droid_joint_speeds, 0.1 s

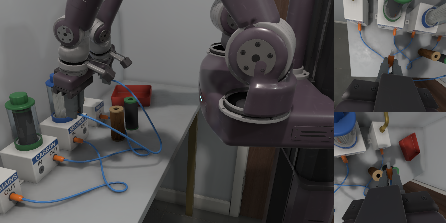R joints -10 22 41 88 -52 46 66, 446 -246 1027, 5 -56 -83, -24 -81 53, 14. L joints -21 27 27 92 14 23 -9, 474 11 1028, 16 -16 -97, -31 -95 10, 14. Torso joints 821. Base. Camera 196 719 1382, 5 -90 -44, -100 -5 0

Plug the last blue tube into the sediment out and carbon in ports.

[-0.23, 0.79, -0.16, -0.69, 0.19, 0.13, 0.04, 1.00, 0.25, 0.71, -0.07, -0.70, 0.14, 0.12, -0.47, 1.00, 0.000, 0.000, 0.000, 0.00]
